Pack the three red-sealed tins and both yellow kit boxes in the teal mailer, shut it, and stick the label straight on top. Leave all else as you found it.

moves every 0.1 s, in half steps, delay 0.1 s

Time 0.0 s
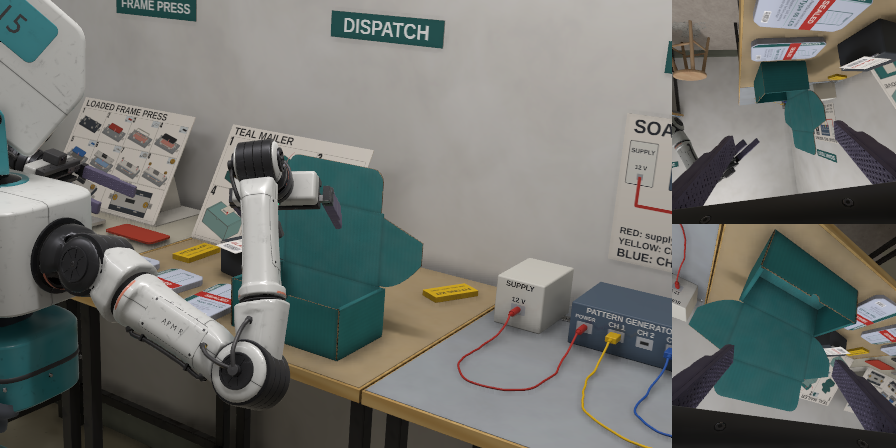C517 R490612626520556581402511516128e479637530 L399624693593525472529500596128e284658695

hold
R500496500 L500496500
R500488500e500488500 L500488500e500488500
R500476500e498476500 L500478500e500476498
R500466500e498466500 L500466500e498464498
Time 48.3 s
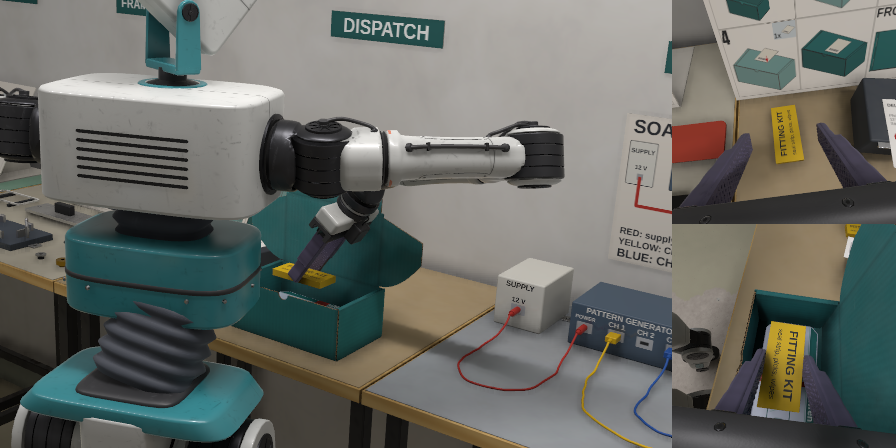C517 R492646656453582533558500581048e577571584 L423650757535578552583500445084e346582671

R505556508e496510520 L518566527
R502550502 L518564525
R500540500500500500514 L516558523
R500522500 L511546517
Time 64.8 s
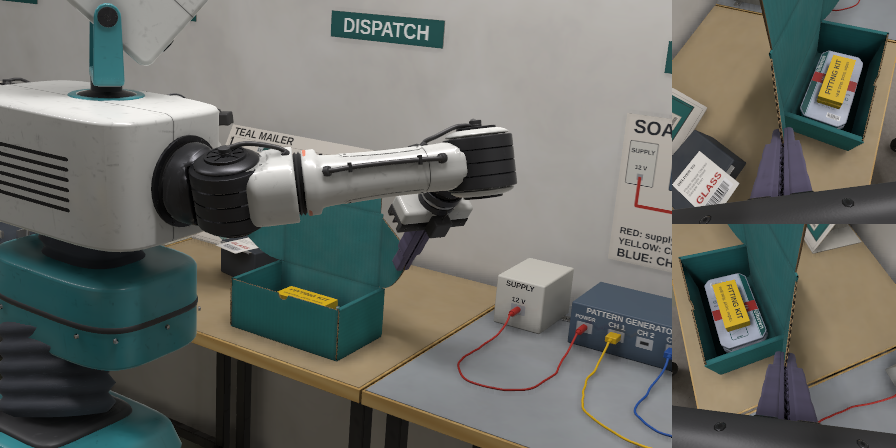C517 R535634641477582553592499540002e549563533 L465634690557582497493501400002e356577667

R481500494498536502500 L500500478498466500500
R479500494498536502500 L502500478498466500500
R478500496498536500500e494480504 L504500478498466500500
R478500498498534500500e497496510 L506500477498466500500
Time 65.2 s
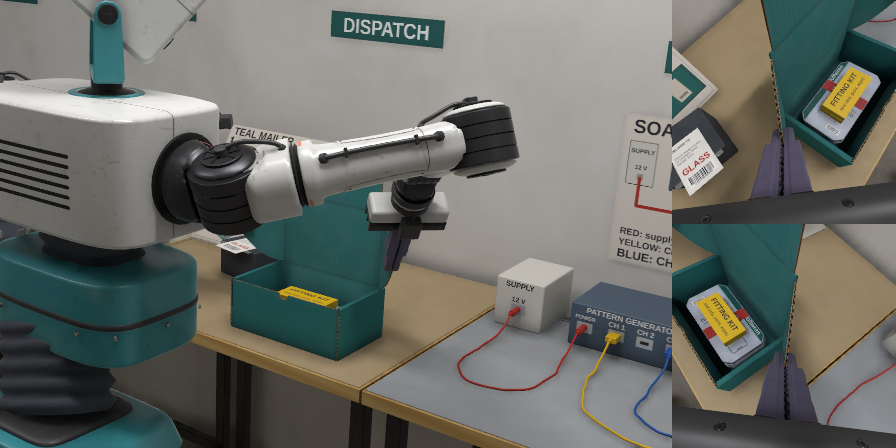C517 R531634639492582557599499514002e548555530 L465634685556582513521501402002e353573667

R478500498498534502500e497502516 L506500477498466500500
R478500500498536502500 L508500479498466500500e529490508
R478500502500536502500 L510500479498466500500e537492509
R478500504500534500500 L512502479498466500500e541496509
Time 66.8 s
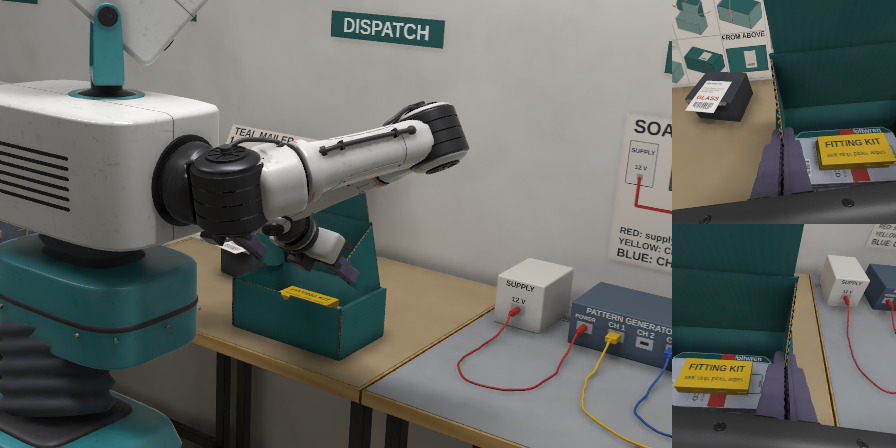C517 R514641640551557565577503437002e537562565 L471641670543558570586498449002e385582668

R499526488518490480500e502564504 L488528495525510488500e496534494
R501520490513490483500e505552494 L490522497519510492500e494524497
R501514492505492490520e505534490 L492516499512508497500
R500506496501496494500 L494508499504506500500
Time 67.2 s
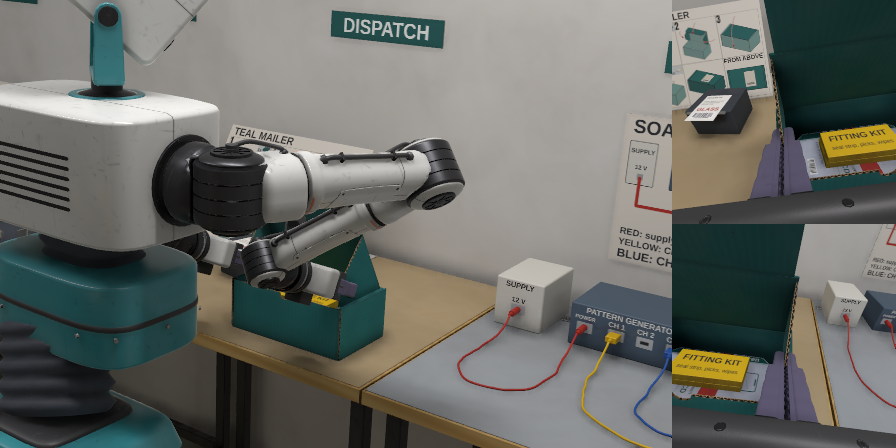C517 R514645637553540575582500443002e537575566 L469645669552540575582500443002e385589667

hold
hold
L500504498
R500502500
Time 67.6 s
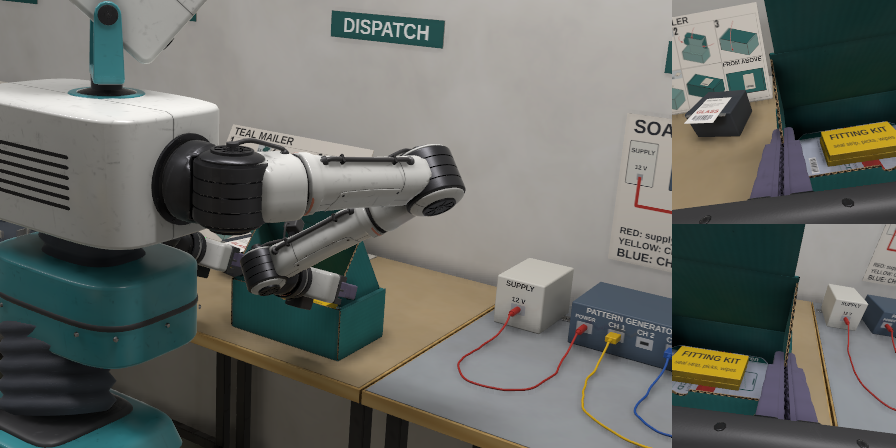C517 R514646637552539576583499444022e537577566 L468646669554538575581501441002e384589667

hold
hold
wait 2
R484488479500498500500e509514485
R468474458496498502500e517528468
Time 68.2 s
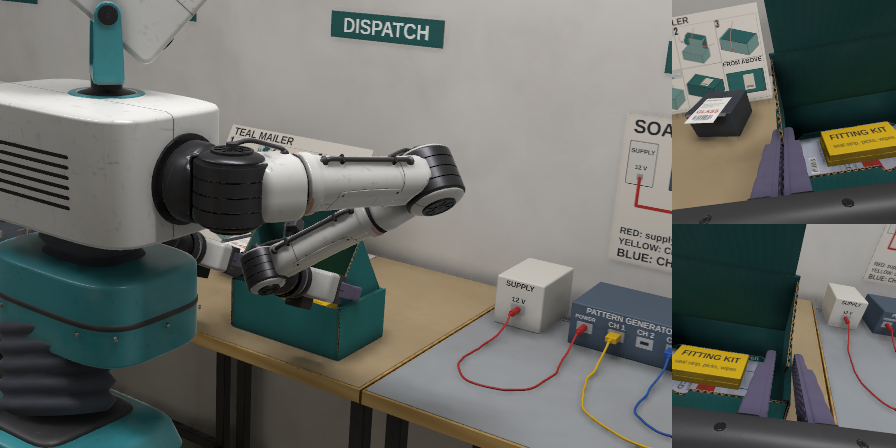C517 R513645635552539576583499444022e538578564 L468646669554538575581501442002e384589667

R470468452487500509500e523514460
R477462462479502516500e521476468
R470448480477498514500e511448487 Le498500500
R462432497479492508500e498436504 Le496500500
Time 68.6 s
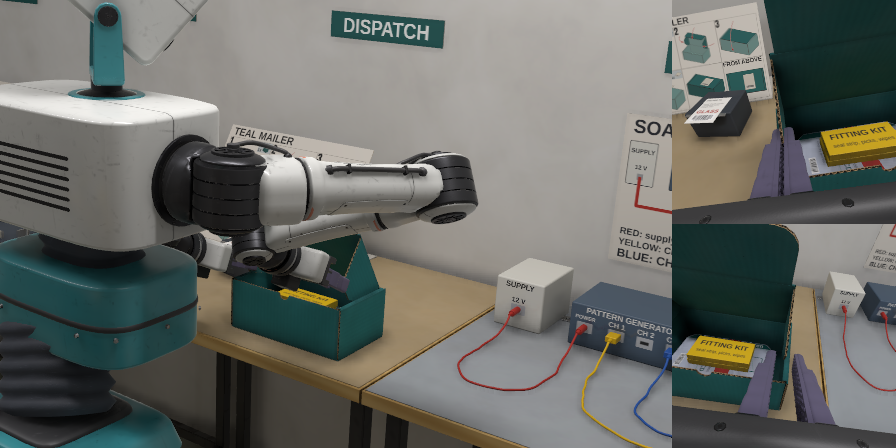C517 R506636627547553570583499445022e542574558 L468646669554538575581501442002e384590667

R453422512480488502500e489434517
R446416523484484499500e484432521
R446412529486480499500e481430514
R452412532486476497500e484430501
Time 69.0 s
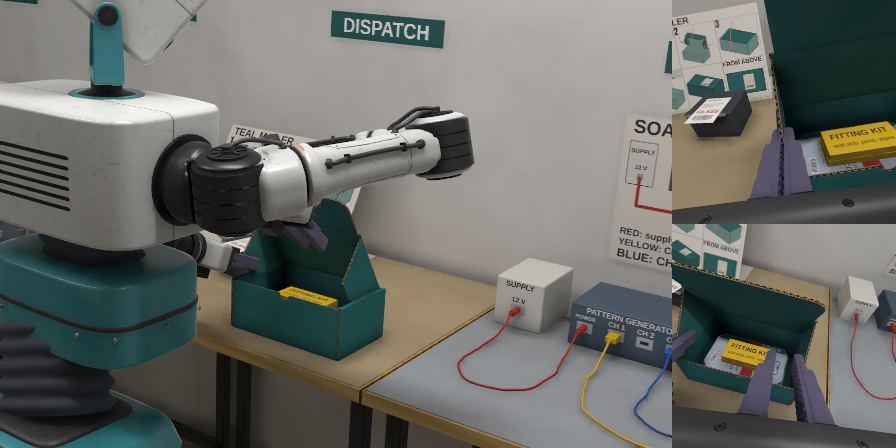C517 R495617631539563568589493456022e538559562 L468646669554538575581501442002e384590667

R459416538484470497500
R465420541484468499540
R477430540486466501540
R485442539488464501540
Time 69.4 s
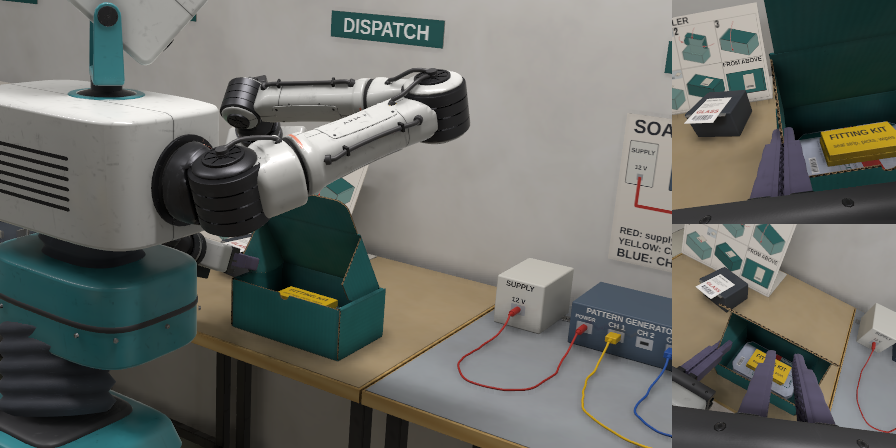C517 R488601639526570567596488476022e537550560 L468646669554538575581501442002e384590667

R493452539490464501540
R499460538492464501540
R505470538492464501527
R511478537492464501500
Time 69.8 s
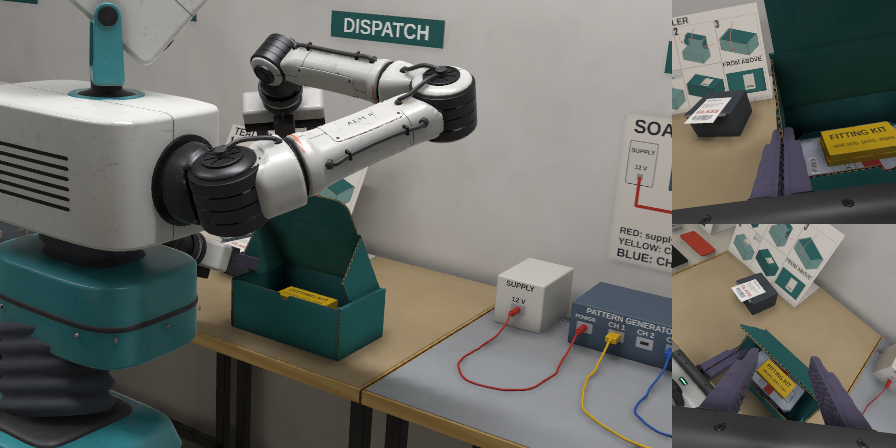C517 R487591648504576565599488508085e539549554 L468646669554538575581501442002e384590667

R515486537492464501500
R515492535494464502500
R517500533494464502500
R521506532494464502500
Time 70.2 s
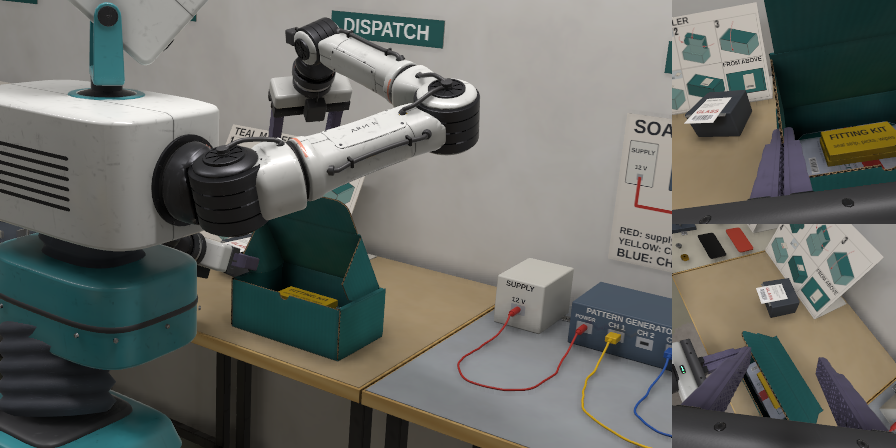C517 R490588656485579559593491535085e540554556 L468646669554538575581501442002e384590667

R521514530494464502500
R520520528496464502500
R520526528496464502500
R520532526496464502500e483522538
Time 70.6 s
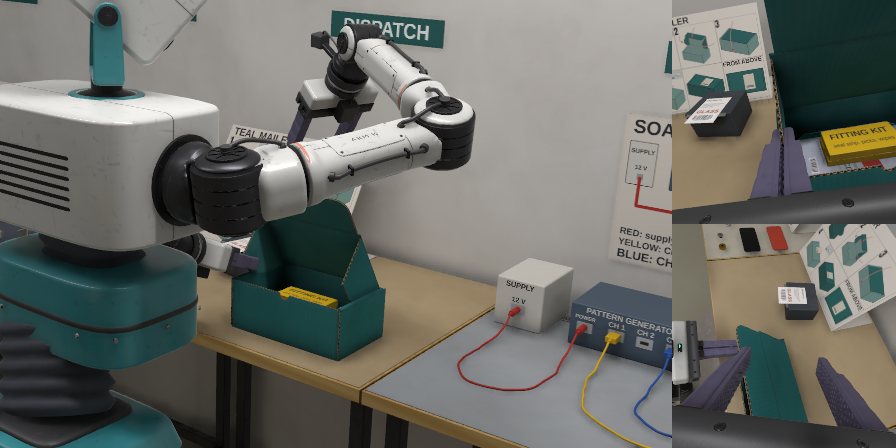C517 R495593663468581549580496560085e539561562 L468646669554538575581501442002e384590667

R516544525496464502500
R512550521496464500500
R501554508498470500500
R492552495498476502500
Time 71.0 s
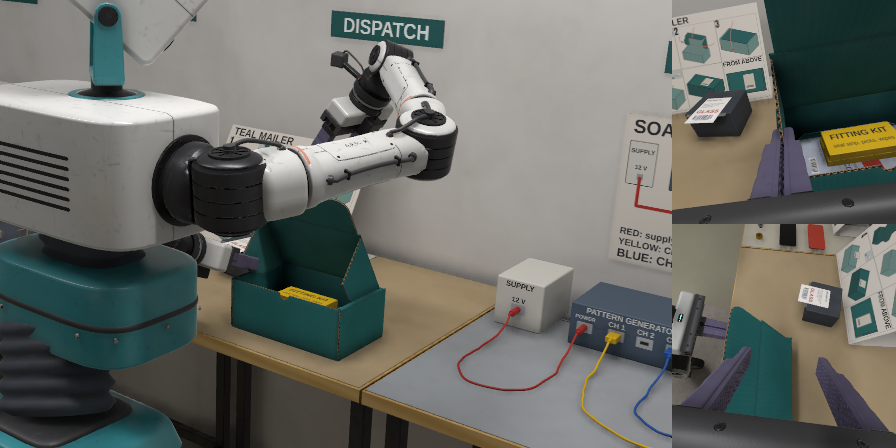C517 R497603666455582536561499579085e534567570 L468646669554538575581501442002e384590667

R482550475
R477548464
R479554464500500498500e525522466
R484566471500498498493
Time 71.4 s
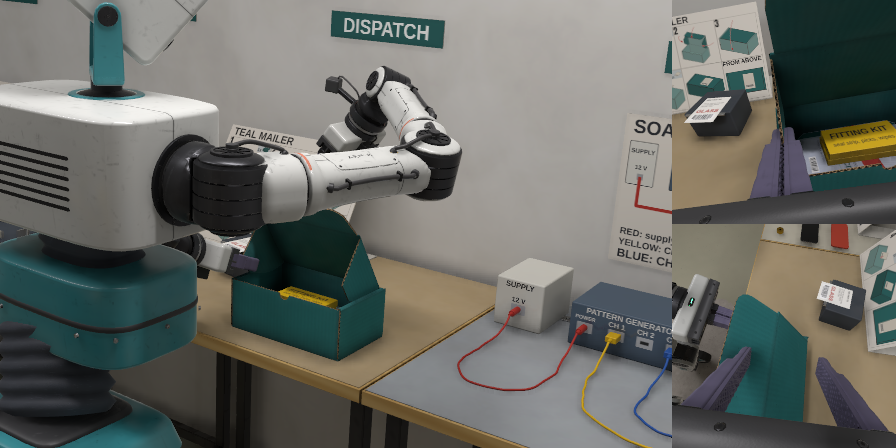C517 R493612661452581533557500582085e536572567 L468646669554538575581501441002e384590667

R493572487
R502572498
R509566509498500498493
R511558513 L500498500498500500518
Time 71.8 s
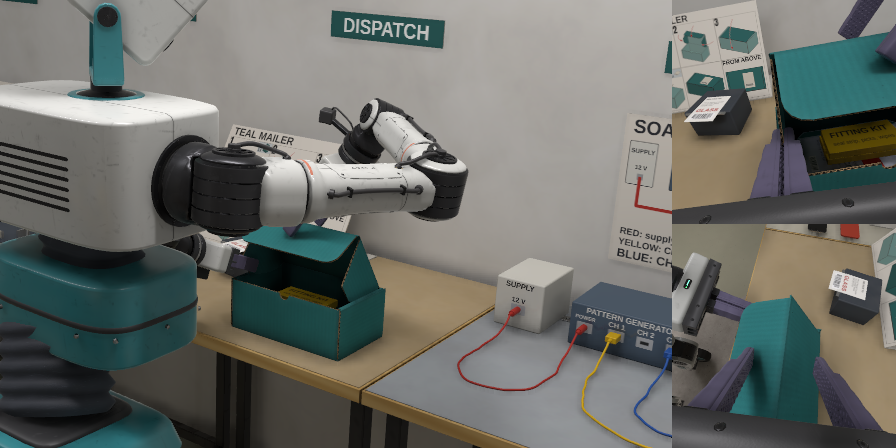C517 R491625659452581533557501582071e539578563 L468646669554539575581501441002e384590667

R509534511500500498493
R504516504
R504504502500502498493
hold
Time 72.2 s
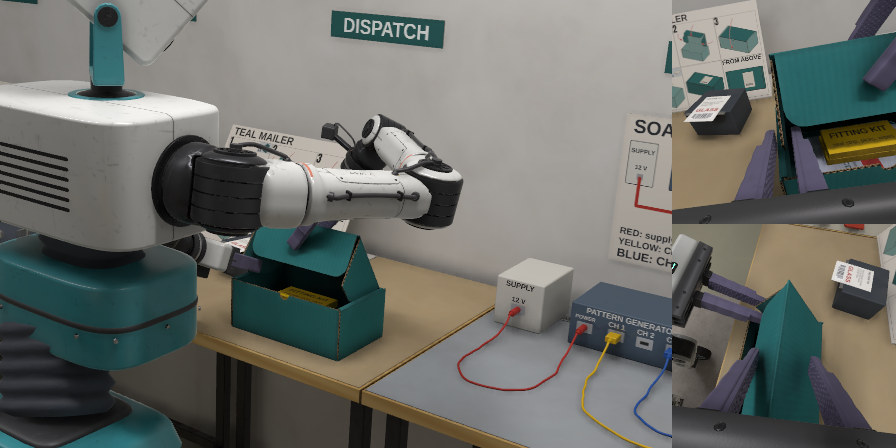C517 R492631660451582532556501583058e537582565 L468646668553539575581501442020e384590667

R504504504502500498496
hold
hold
hold
L484490481
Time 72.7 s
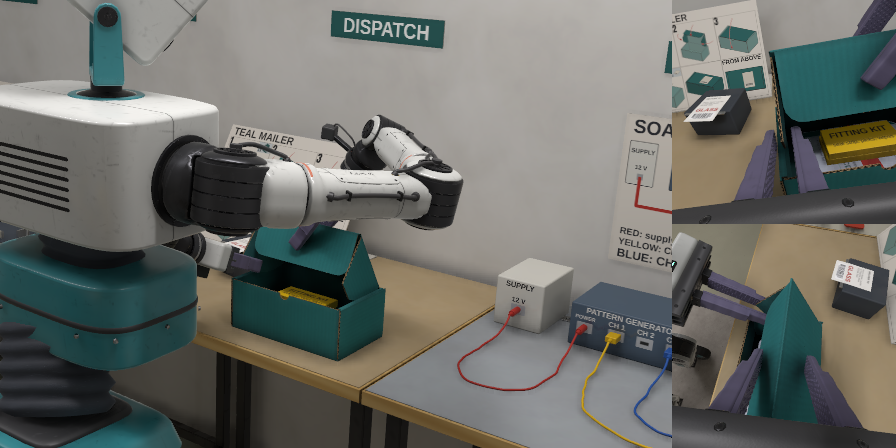C517 R492631660452582532556501583055e537582565 L468646669554539575581501441020e384590667

R502502502 L467476461498498502500e500498500
R500508496509502493503 L462468457489496507500e496484504
R495516490519502486500 L463466467481498514500e484472505
R493524485525500482500e524502456 L453476488489502517500e463466509
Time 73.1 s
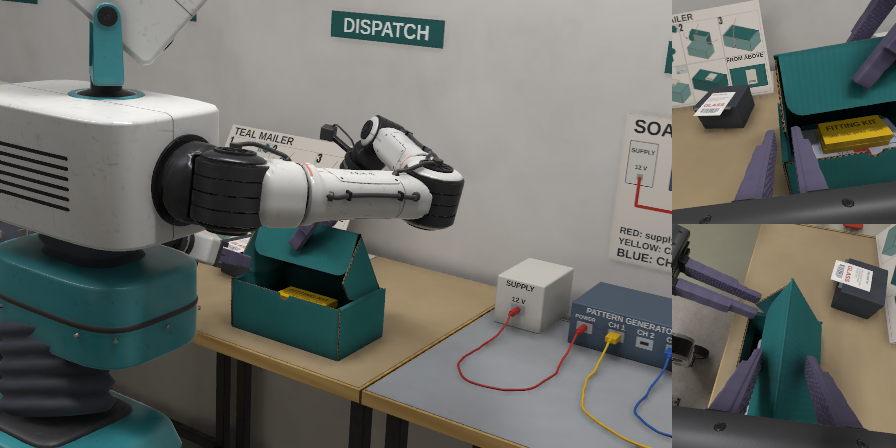C517 R492632660453581534557498582055e538582563 L462641662552543574582500442020e383588668

R491530483528500478500 L441488511505506516500e444474507
R491534483530500477497 L438502527519510512500e436482503
R491534483528500480500 L445508535529514510500e428498498
R493536485526500480500 L457512536531518509500e417516489
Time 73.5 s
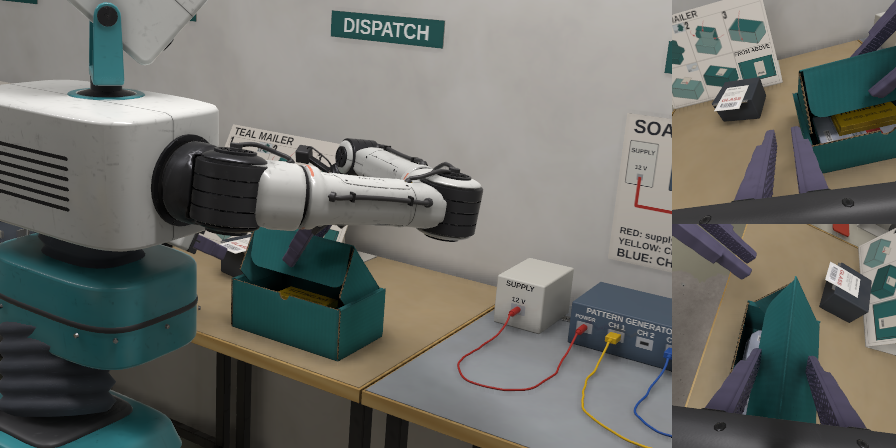C517 R490637656468577555554467578059e544584551 L449639664551546573577513438020e367583669

R491534487523500484515 L469514537531518509516e412524483
R489524483504500498500 L479512538529520510500e418520475
R486516479483500511500 L487514537529520512500e424514476
R486510477471500518500 L493514537529522512500e434510475
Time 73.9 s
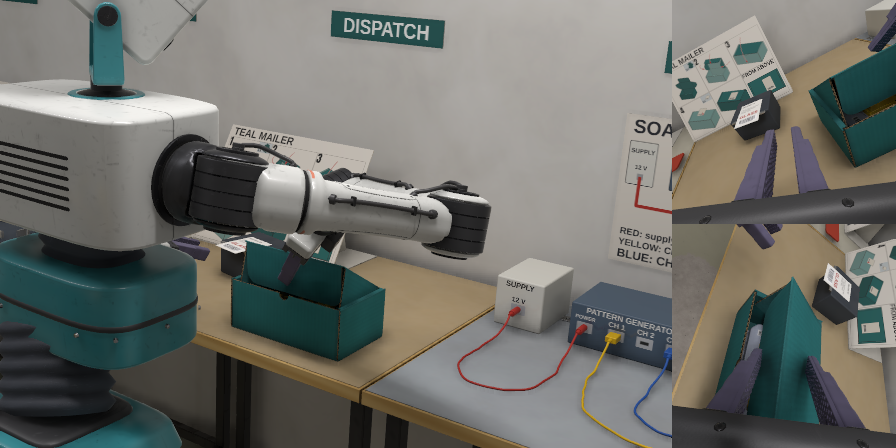C517 R488642653473573563551456573057e545586547 L443641672558533574566534433030e349587664

R486506479468498521500 L497514536527522512500e444508475
R486506481466498523500 L501512538525522512500e448508472
R489508485466500523500 L505512538525522514500e458504477
R491514489469500519500 L505512540525524514500e468500481
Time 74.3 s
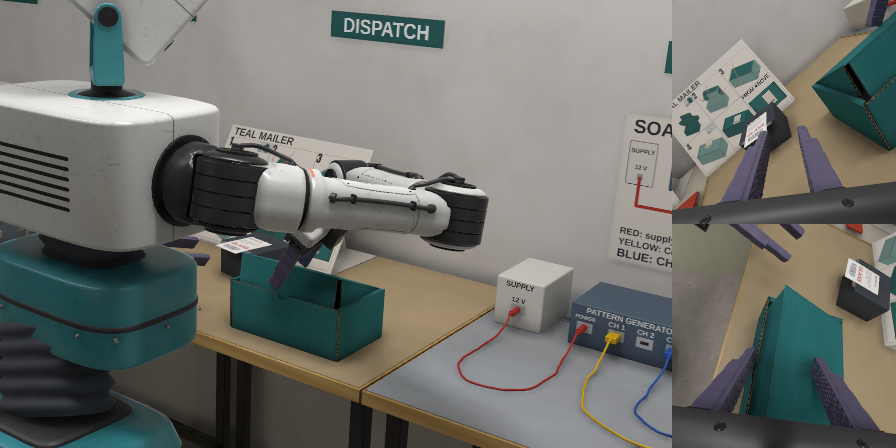C517 R485643649460580545556482581074e544585552 L442644681568524570551554433036e338588659

R493520493475500514500 L507512540525524514500
R496526494485500509500 L505512538525524514500
R496530494 L507510538525524512500
R498522496 L505508540523524512500
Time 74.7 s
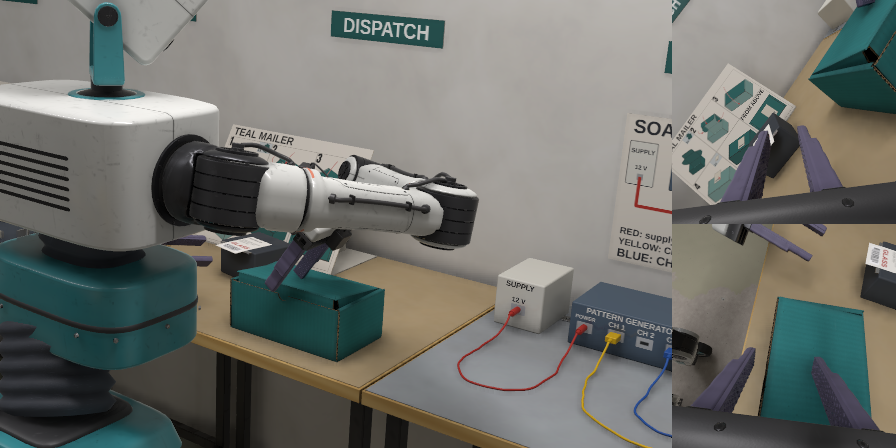C517 R484647648453582533557499582074e542587555 L444647688576519562534570437036e334587657

R498508498 L503508540523524514500
R500480500 L499508540525522514500
R506458501500500500493 L497506540525522514500
R537450507 L493504541523524514500
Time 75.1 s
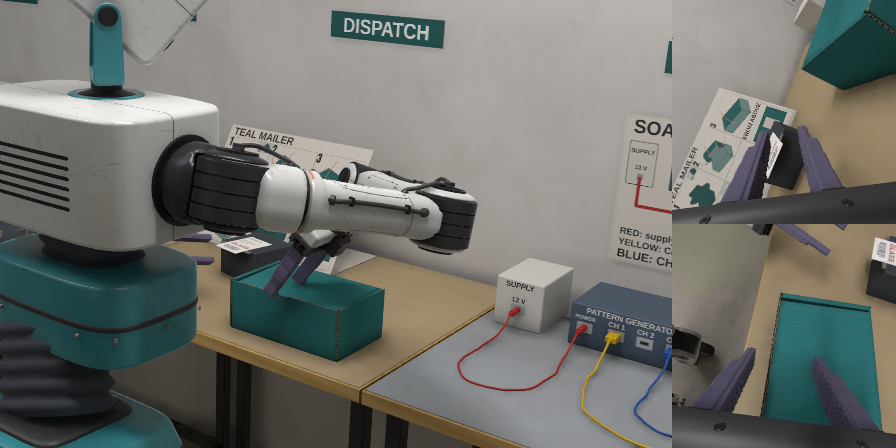C517 R484648648453582532556500583074e542587555 L445649697585516550515583447036e334585657

R565458509 L489504541523524512500
R581466513 L485504541523524512500
R586474515500500500493 L481504542525526514500
R585478513e500484504 L477500542525526514500e506498505
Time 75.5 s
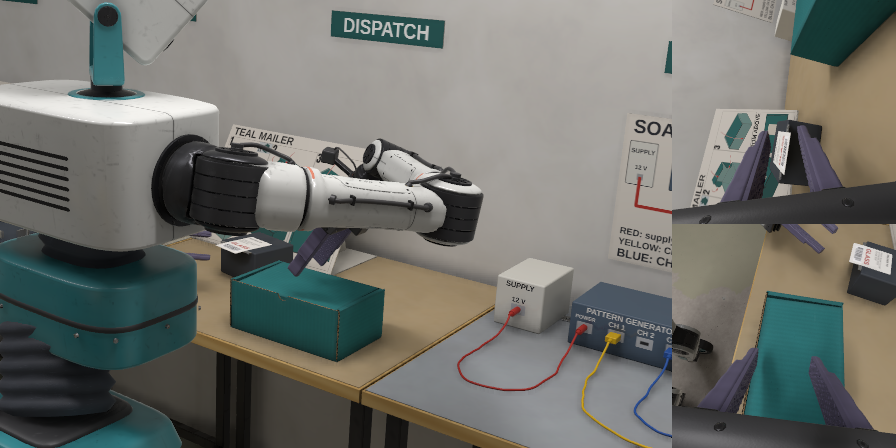C517 R496638649453582533557500582067e543584554 L442650706591517537498592462036e335583658

R581482513500500500493 L475500538523524512500
R563486511 L476502530517518511500
R543490508500500500493 L486500521513514507500
R522494504 L493500511
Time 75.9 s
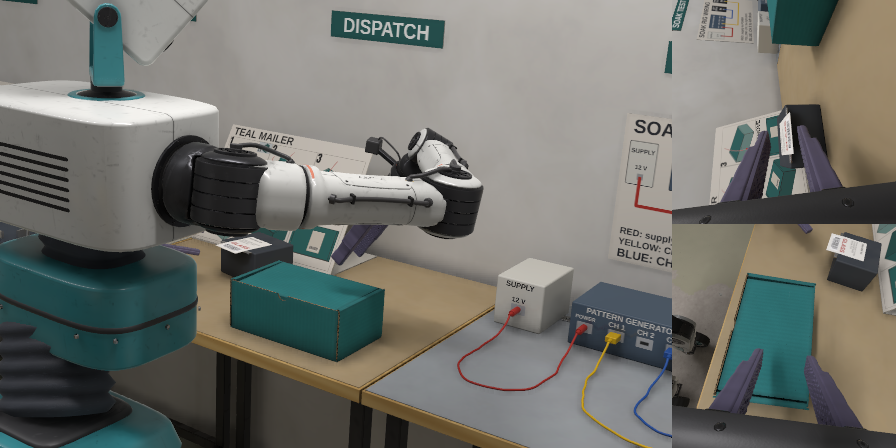C517 R514634652452582532556500583047e543582556 L437650715595521523483597481036e338582660

R506498501500502498493
R500500500 L500500500
R502500500500500500493
hold
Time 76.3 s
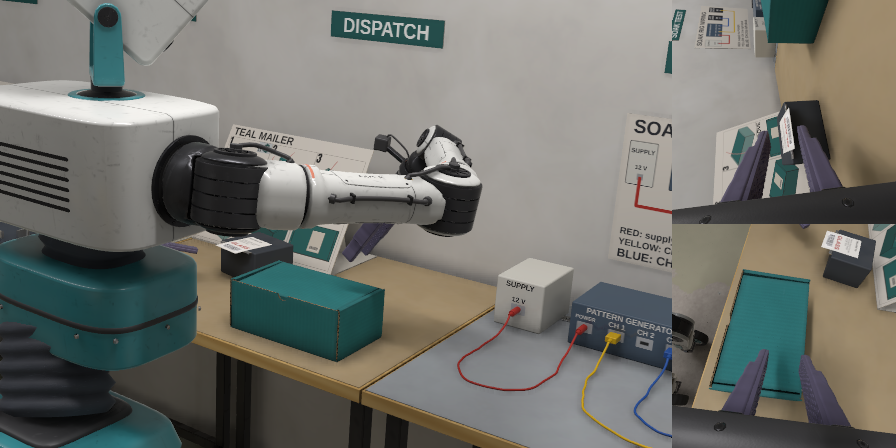C517 R516633653453582533557500582040e543581556 L436650716595521521482597483036e339582661

R498500500500500500493
hold
R500500500500500500493
hold
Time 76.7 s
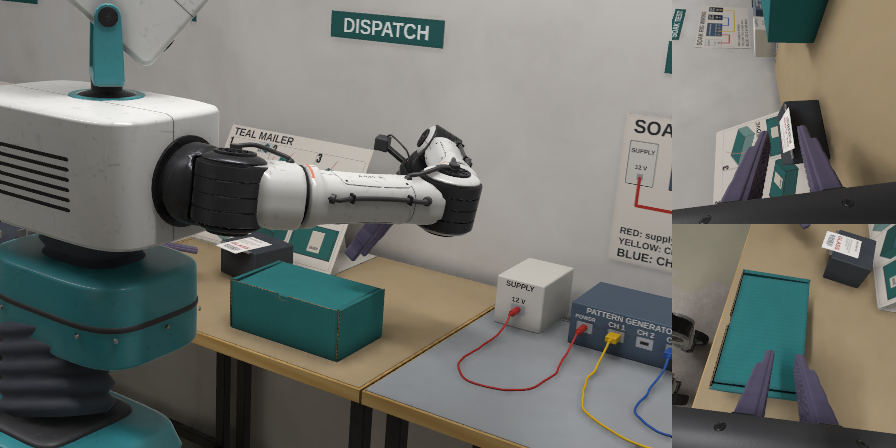C517 R516633653453582533557500582019e543581556 L436650716595521521482597483036e339582661

R500500500500500500493
hold
R500500500500500500496
hold
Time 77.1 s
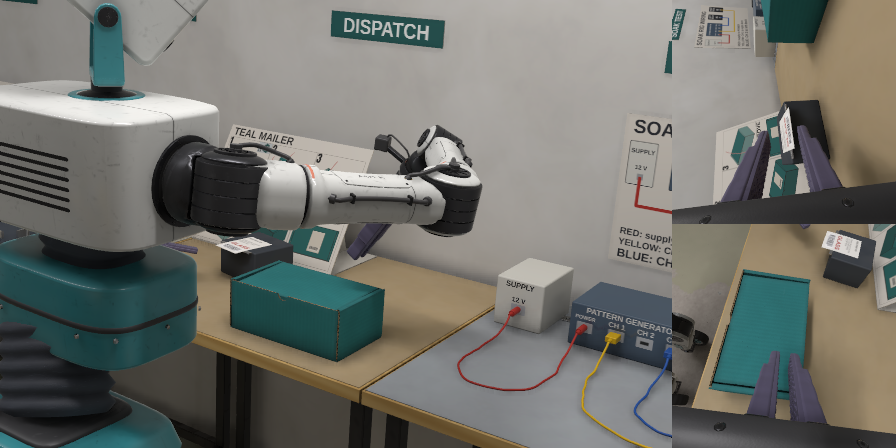C517 R516633653453582533557500582006e543581556 L436650716595521521482597483036e339582661

R500500500500500500497
hold
L508506503
L525516512
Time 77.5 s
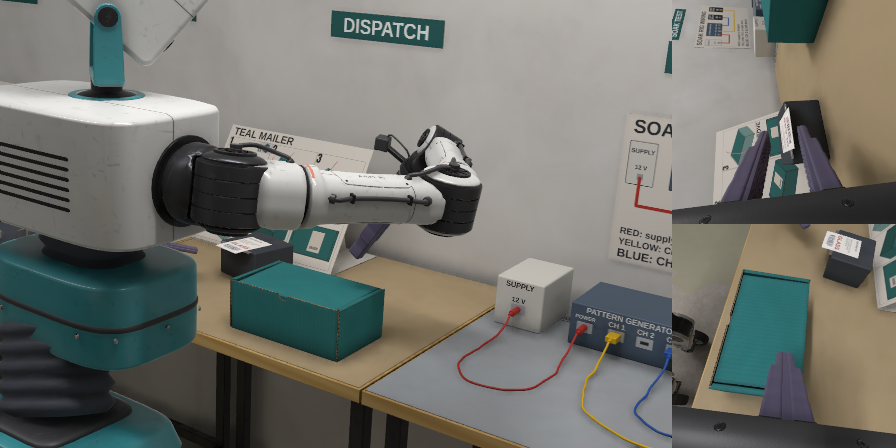C517 R516633653453582533557500582000e543581556 L436650716595521521482597483036e339583661

L536520519
L538520521
L534514519
L529508516
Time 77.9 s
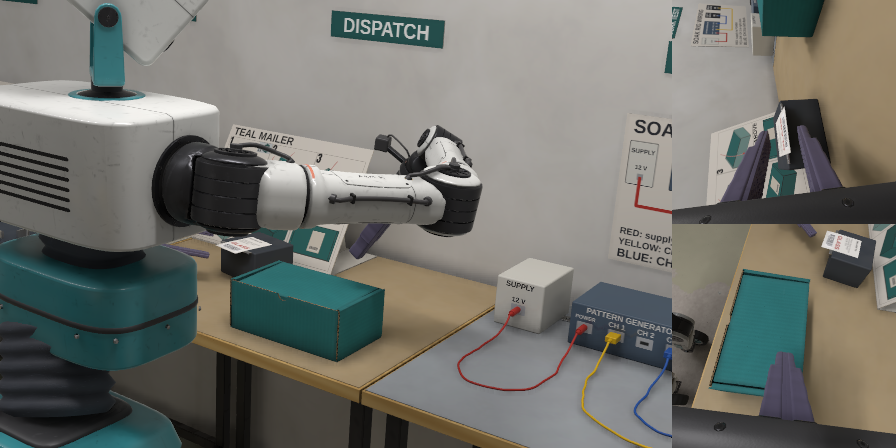C517 R516633653453582533557500582000e543581556 L443654720595521521482597483036e347586663

L525502514502500500464
L525502514
L519502510
L508500505
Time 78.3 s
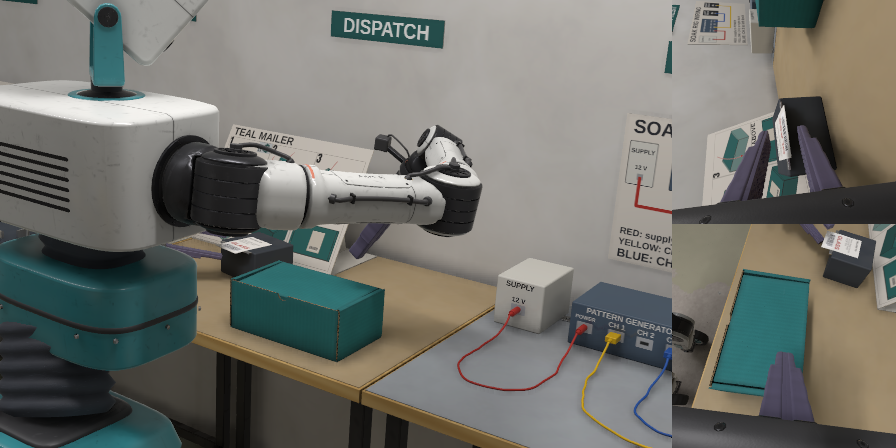C517 R516633653453582533557500582000e543581556 L450655723596521521483597484026e354589665

hold
hold
hold
hold
hold
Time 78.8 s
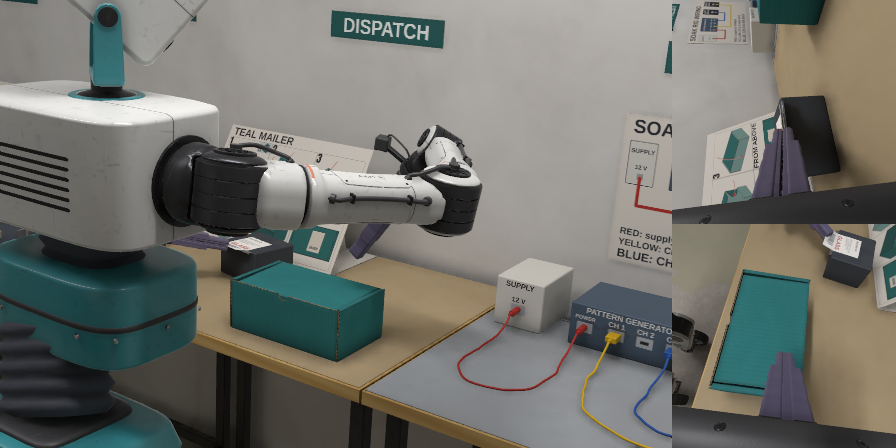C517 R516633653453582533557500582000e543581556 L450655724596520521483597484000e354589665

L500492500
L500480500
L500466500
L500458498
